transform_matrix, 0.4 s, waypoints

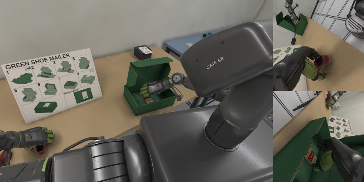R 583 -124 832, 55 9 -83, -16 99 0, 63, tips 15 8 124, 21 86 125, 4 86 125, -13 83 122, -28 86 109. L 377 461 799, 35 9 -93, -22 97 1, 63, tips 15 -7 125, 21 -84 125, 4 -84 125, -12 -87 122, -27 -84 109. Base. Camera -95 237 1516, 69 -29 -66, -28 -95 12
right matrix: -0.821 -0.160 0.548 0.583 -0.133 0.987 0.089 -0.124 -0.556 0.000 -0.831 0.832; gripper: 0.063; thumb: 0.015 0.008 0.124; index: 0.021 0.086 0.125; middle: 0.004 0.086 0.125; ring: -0.013 0.083 0.122; little: -0.028 0.086 0.109
left matrix: -0.909 -0.223 0.352 0.377 -0.205 0.975 0.087 0.461 -0.363 0.007 -0.932 0.799; gripper: 0.063; thumb: 0.015 -0.007 0.125; index: 0.021 -0.084 0.125; middle: 0.004 -0.084 0.125; ring: -0.012 -0.087 0.122; little: -0.027 -0.084 0.109
base: 0.000 0.000 0.000

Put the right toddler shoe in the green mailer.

right matrix: -0.821 -0.160 0.548 0.541 -0.132 0.987 0.089 -0.160 -0.556 0.001 -0.831 0.900; gripper: 0.060; thumb: 0.015 0.009 0.124; index: 0.021 0.084 0.125; middle: 0.004 0.085 0.125; ring: -0.013 0.085 0.122; little: -0.027 0.087 0.110
left matrix: -0.909 -0.223 0.352 0.377 -0.205 0.975 0.088 0.461 -0.363 0.008 -0.932 0.800; gripper: 0.050; thumb: 0.015 -0.013 0.125; index: 0.021 -0.076 0.125; middle: 0.004 -0.076 0.125; ring: -0.012 -0.079 0.122; little: -0.027 -0.075 0.109
